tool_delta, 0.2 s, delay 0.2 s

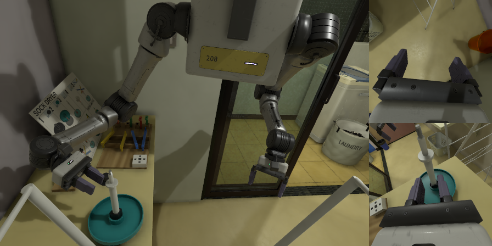R -223 490 424, 88 37 -29, -31 0 -95, 31. L 339 576 525, -21 87 -45, -80 11 59, 94. Base. Camera 645, 4 53 85, 100 -8 0

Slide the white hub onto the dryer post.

R493500483500500500500 L500500500 B500500500
